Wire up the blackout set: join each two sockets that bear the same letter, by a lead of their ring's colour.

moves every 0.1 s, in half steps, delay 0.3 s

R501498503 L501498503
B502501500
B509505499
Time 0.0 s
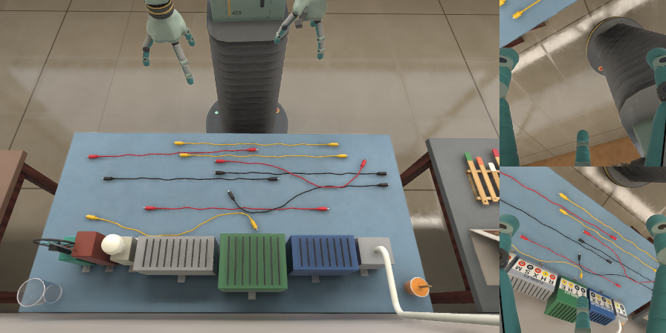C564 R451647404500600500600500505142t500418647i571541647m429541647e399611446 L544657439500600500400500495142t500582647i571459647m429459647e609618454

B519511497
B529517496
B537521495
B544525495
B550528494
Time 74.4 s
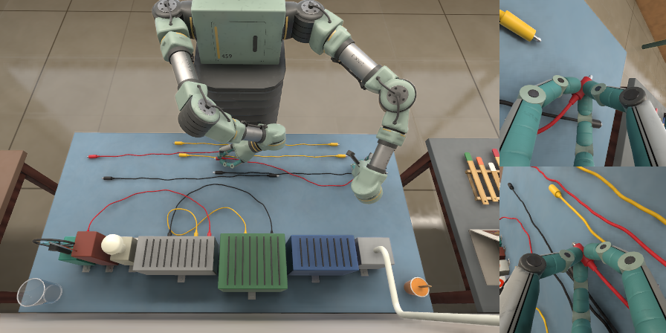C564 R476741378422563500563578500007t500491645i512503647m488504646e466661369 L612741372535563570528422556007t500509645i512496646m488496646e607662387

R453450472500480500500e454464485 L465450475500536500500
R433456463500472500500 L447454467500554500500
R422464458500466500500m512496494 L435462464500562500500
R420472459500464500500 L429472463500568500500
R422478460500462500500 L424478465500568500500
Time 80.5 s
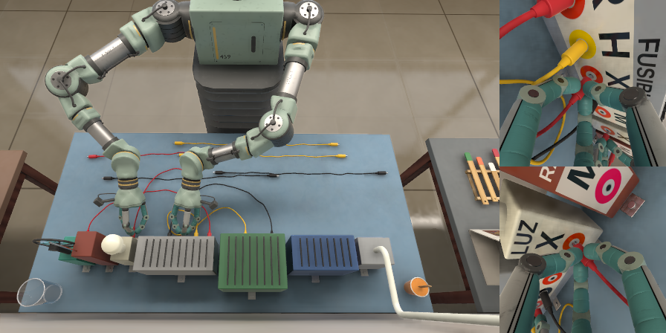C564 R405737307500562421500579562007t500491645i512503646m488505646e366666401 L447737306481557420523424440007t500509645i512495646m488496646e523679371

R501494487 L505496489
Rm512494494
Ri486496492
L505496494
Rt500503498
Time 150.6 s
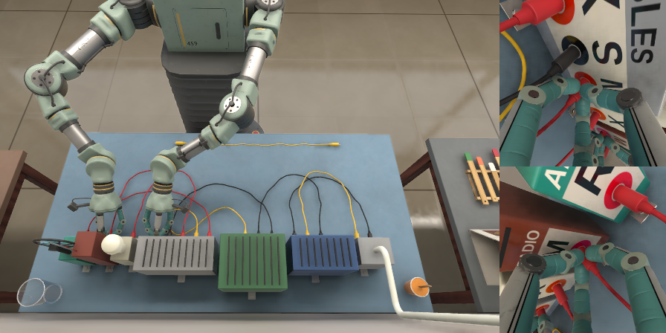C564 R386737303500561421501579561006t500493643i511506645m488506645e354663398 L425736304481559422523425438004t500504643i512494646m489493646e493678385

hold
R500496485 L510498483
R502496496 L506498496
R503496508 L503498508
R502496510 L504498511
R503496508497500501500
Rt500508495m517492490
Lm521510488
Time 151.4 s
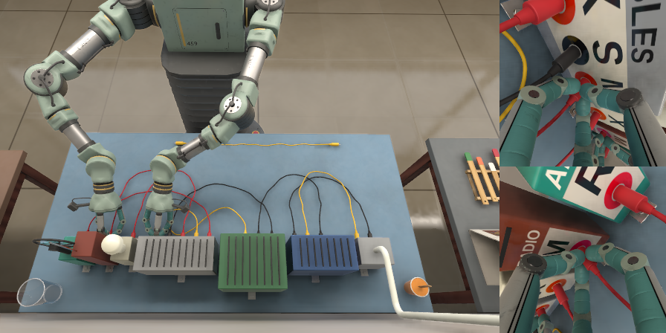C564 R386737304500561421501579561006t500494643i512505645m488505645e352663399 L425736304482559421523425438004t500505644i511496646m488495646e494678384

Ri482493490
hold
Rm518493491
R502494505
R501494507m518493490 Lt500490494
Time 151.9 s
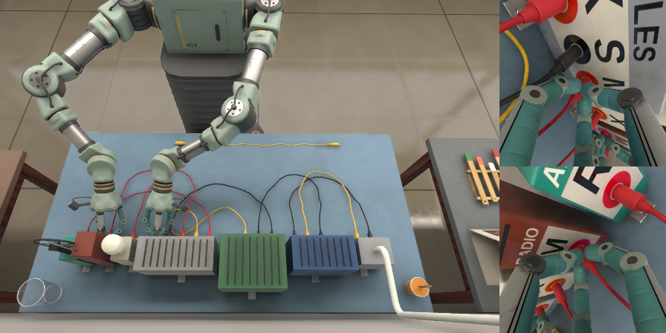C564 R386737304500560420500580560006t500493644i511504645m488505645e352663400 L425736305482559421524425439004t500506644i511497646m488496646e495678384

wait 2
Rt500507496i486495493m514495493
Rt500502499i495498498m505498498 Lt500496497i486505492m515506491
Rt500499500i501500500m499500500 Lt500506500i497498497m503500497
Rt500498500i502501500m498501500 Lt500513502i505494500m496495500
Rt500497500i502502500m498502500 Lt500513502i506493500m495494500
Rt500496500i503502499m497502499 Lt500508502i506493501m495494500
Rt500493501i503503500m497503500
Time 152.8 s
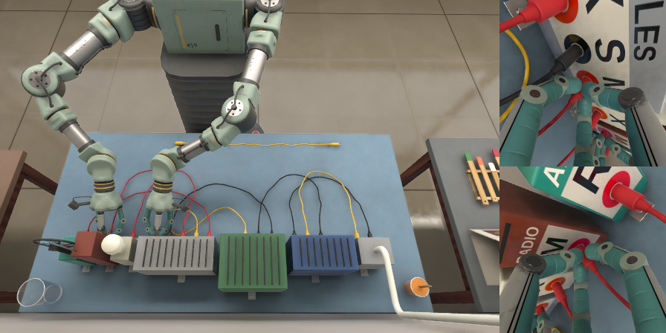C564 R386737304500560420500580560009t500492644i513505646m486505646e351663400 L425736305482559421524425439008t500509644i512496646m487495646e495678384

Rt500493502i502503501m498503501 Li504496501m499499500
Rt500494502i501503501m499503501 Li503497501
Li503498501m501501500
R503496503t500498501i501501500m500501500 L502496505i502499501
R502494510 L501496512
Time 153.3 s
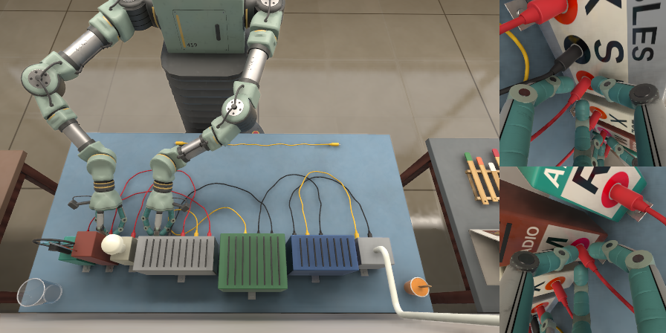C564 R386737305500560420500580560020t500484645i516508646m483508646e351663400 L425736305482558421524424439025t500520647i518489646m482489646e495678384

R502492521t500498501 L502494521i501500501
R502488538t500499500 L503488537500502500500e512492492
R503482556502502501500 L505482555502502496500i500501500e522484490
R507476576504504500500 L519476573504504491500i499502500
R511472586509510500500 L538474586507502485500i498502499
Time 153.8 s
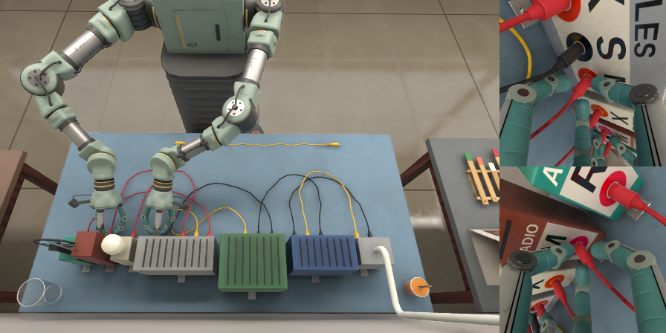C564 R386736307500560420500580560024t500480647i517510647m483510647e349663402 L425736307482559421524425439025t500520647i519488647m483490646e496678383

R520476591512518499500 L570474587508494482500
R527476585512526499500 L599476587511484481500
R533480581512532499500 L622480580511476481500e568472487
R536482576509536500500e529492471 L633482574512472483500
R538484570509538500500e540492461 L638484570511470485500
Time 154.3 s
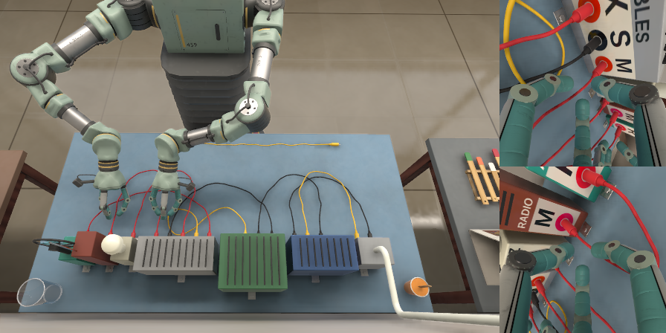C564 R388732325493565424507576564024t500480646i517510647m483510647e344659407 L435731324490564423517425436024t500520647i518490647m483490646e508673380

R540484567507538499500e549490454 L638486568510468487500
R541486565507538499500 L639488566509466489500
R543488566507538499500 L639490566511464490500
R543488564505540498500 L640490564510462492500
R546490563505540498500 L640492564510460493500
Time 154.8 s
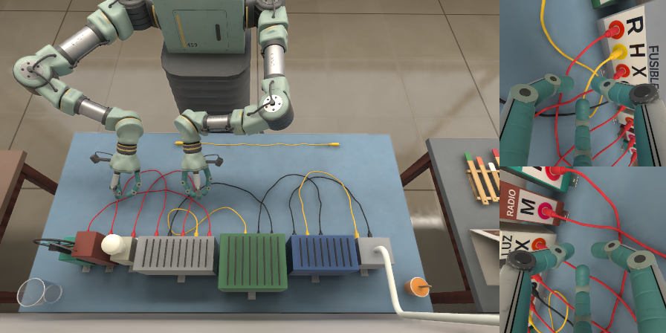C564 R396729340474570433526572565024t500480646i517510647m483510647e351657400 L465729340512569429524428434024t500520647i517490647m483490646e524666379

R548492564503542497500 L643492563507458494500
R550494563503542497500 L643494563507456494500
R552494564503542499500 L642494565506456496500
R552494564503542499500 L640496564505454498500
R553496566502542501500 L639498566504452500500
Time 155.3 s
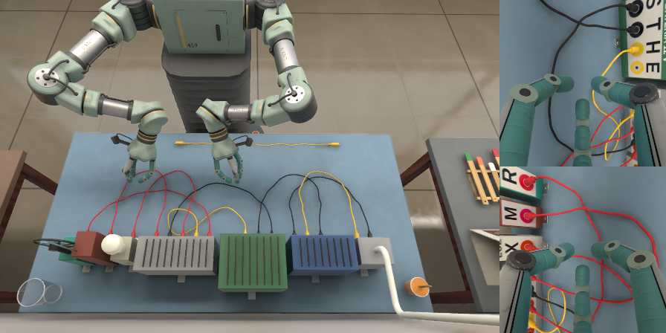C564 R405727354457573446545569557024t500480646i517510647m483510647e367654389 L495727353534572440539431439024t500520647i517490647m483490646e539657380

R553498566500544500500 L637500565503450499500e577474529
R556500565500544500500 L635500566501450498500e577484533
R558502566500544500500 L635502566501450498500
R561504568500544500500 L632502567501450498500
R565506569500544500500 L631506569501448498500
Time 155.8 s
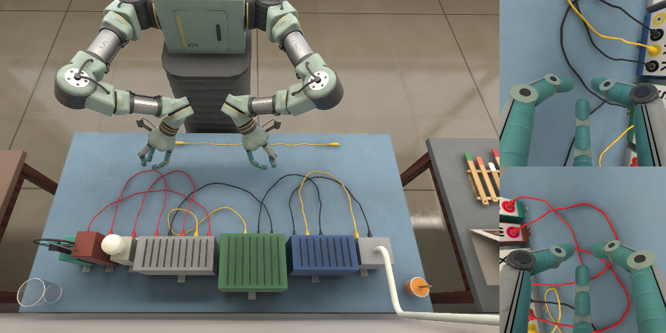C564 R416727368443573462561569540024t500480646i517510647m483510647e393645381 L526728368552574457557432454024t500520647i517490647m483490646e555649386

R569508571501544498500 L628508572501448498500e602514566
R570512572501544498500 L626512571500448500500e610528581
R570520572501544498500 L622520574500450500500e609534589
R570526572500542500500 L614524572500452500500e594538592
R560534567500536500500 L593532567501460498500
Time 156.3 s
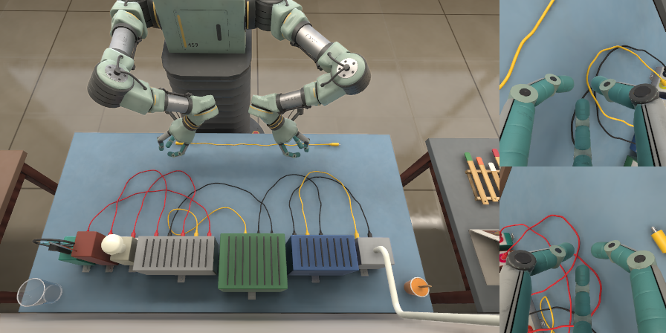C564 R430729383434573483571568518024t500480646i517510647m483510647e417642380 L555730383565574480570432479024t500520647i517490647m483490646e576649399

R545538556500528500500 L567536555501468498500
R525538538501516498500 L536534536
R509532519501508498500 L515528520
R498518508 L500516509500498500500
hold
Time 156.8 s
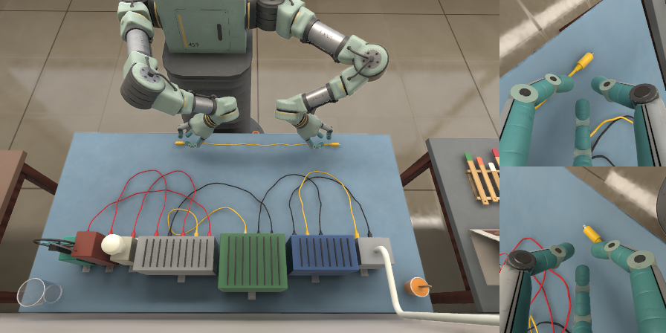C564 R443736397431573500573569500024t500480646i517510647m483510647e432648381 L575737397568574500574432499024t500520647i517490647m483490646e591656414

hold
hold
hold
hold
R496498500
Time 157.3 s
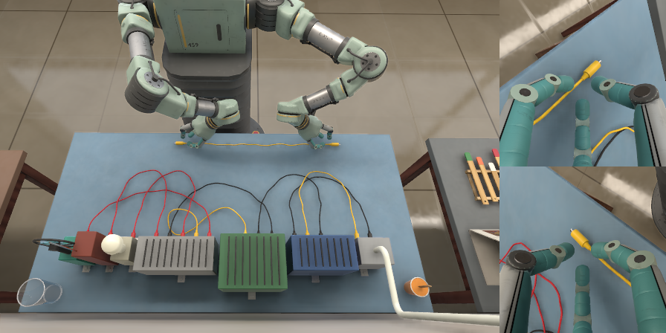C564 R443739398432573501573568499024t500480646i517510647m483510647e432650381 L575740398568574500574432500024t500520647i517490647m483490646e591658415

R495500498 L493494501
hold
hold
hold
hold
R494498504e490510498 L504498502
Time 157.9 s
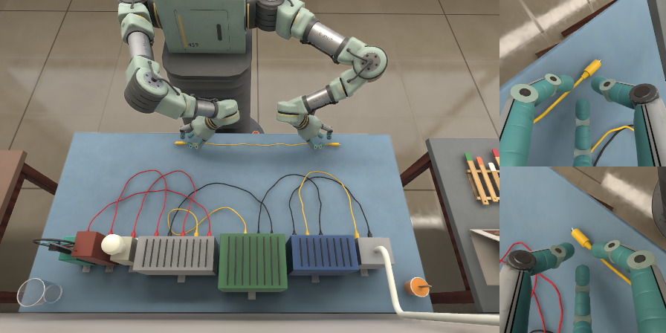C564 R442739397432573501573568499024t500480646i517510647m483510647e432650381 L574739397568574500574432500024t500520647i517490647m483490646e591658414

R488500503e488510497 L513498501499500497500
R477502503500500504500e490510498 L526500501501500494500e516518523
R471502502500500509500e498508499 L536500499499500488500e517524525
R466510502501500518500e506526501 L543510498499502482500e510534518
R468516503499500522500e510542502 L545516498497502477500
R473524501500500520500e504558502 L534522498498502479500
R481530502e489558499 L522526499500502487500
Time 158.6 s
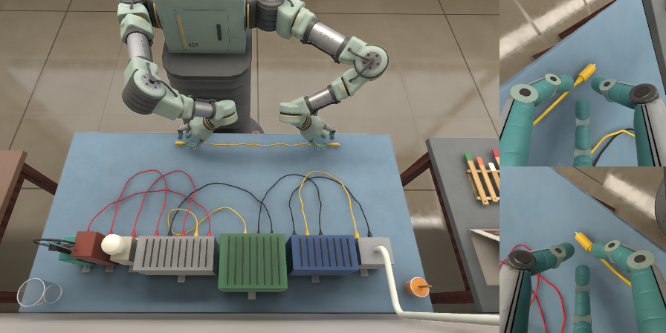C564 R439740398429571501571571500024t500480646i517510647m483510647e430652381 L579740397571571500571429500024t500520647i517490647m483490646e594661418

R488526501500500504500e489544499 L509522500
R493518501e491530500 L503516503
R497508503 L498508504
Ri500501500
Rm500502500 Lm500499501
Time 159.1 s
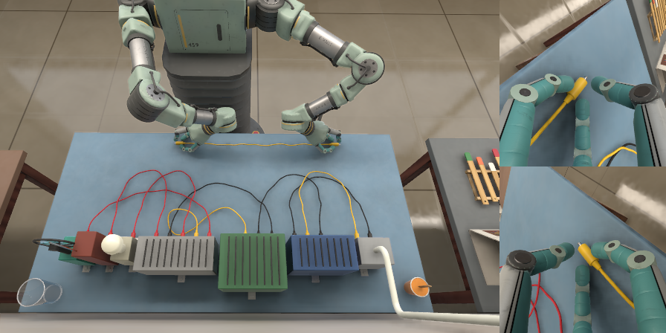C564 R434745398422563501563578500024t500480646i517510647m483510647e430662381 L586745396578563499563422499024t500520647i517490647m483490646e592666417

hold
Ri501502501 Li501498501m500498501
Rt500504500i497500501m504500501 Lt500496500i497500501m503500501
R499502502t500505500 L499500502t500495500i496500501m504501501
R499504502t500505500i496499500m504499500 L499502502t500495500i496501500m505501500
R499506502t500505500i495499500m505499500 L499504502t500495500i495501500m506501500
R497506501t500505500i495499500m505499500 L498504504t500495500i499499500m501499500
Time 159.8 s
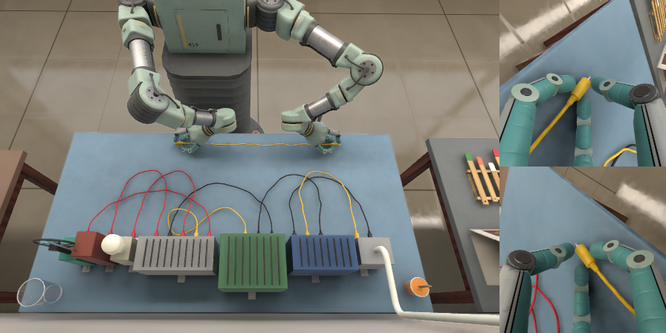C564 R434746398422563501563578499020t500482647i516508646m484508647e429663381 L586746396578563499563422499019t500518647i516492646m484493647e592666417

Rt500501499i498501499m503501499 L498504504t500498498i496500498m504500498
Rt500502498i494500497m506500497 L498502504t500496497i492501496m508502496
R497494503t500506496i490498495m510498495 L498494504t500494496i489503495m512503494
R498484504i489498495m511498495 L497482503
R501468503 L495468502
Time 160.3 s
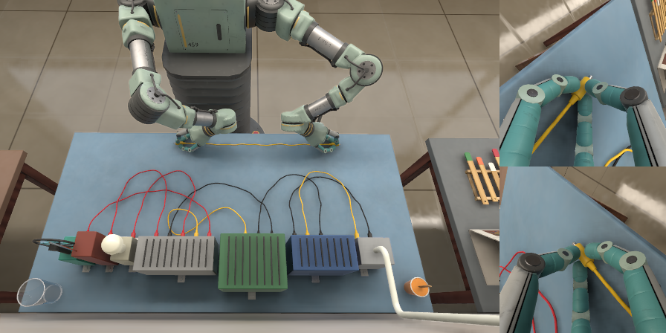C564 R434747398422563501563578500011t500488646i513504646m487504646e430664381 L586747396578563499563422499010t500512646i513496646m487496646e592667417

R504460502 L493458501t500496498
R501468503m510497495 L494466504
R501482503
hold
hold
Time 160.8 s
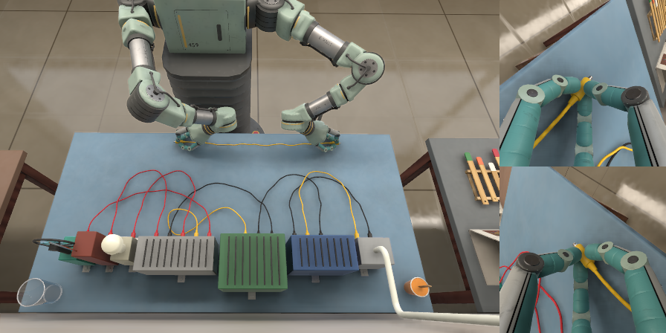C564 R435742398422563501563578499008t500490645i512504645m488504646e430658381 L585742396578563499563422499008t500510645i513496645m488496646e593663417

Li489503495
R497496501 L497494501t500497498
R498484499t500503498 L496482498
R502470492500496500500 L495468491500502500500
R513452471500484500500 L494452471500514500500
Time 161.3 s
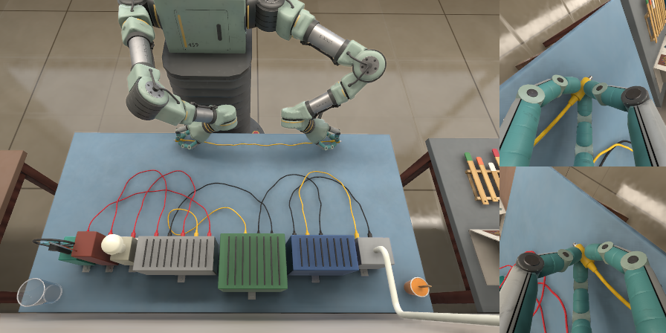C564 R435741398422563501563578500008t500490645i512504645m488504646e430658381 L585741397578563499563422499008t500510645i513496645m488496646e593663417

R529444447500470500500e514458504 L491444448500528500500
R547446427500454500500t500503499e525470507 L488446426500544500500
R559458415500442500500i489497495m511497495e525486507 L484456416500554500500t500497499
R565470411500434500500e522502506 L483468413500560500500
R566478409498432499500e508514502 L483476413498562499500
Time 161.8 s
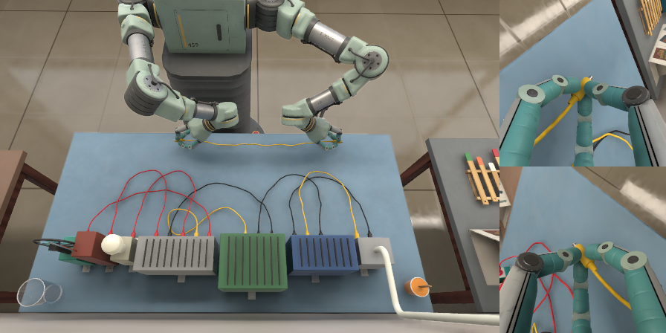C564 R438733391423563492563578506008t500490644i512504645m488504646e432650381 L584733390577563491562422493008t500510645i513496645m488496646e594659418

R565484411498432499500e493530497 L485482412498562499500
R564488413498432499500 L483486413498562499500
R564492413498432499500 L484492411498564499500
R565496411498432499500e458568492 L482494410498564499500
R566500409497432497500e443590494 L484498409498566499500
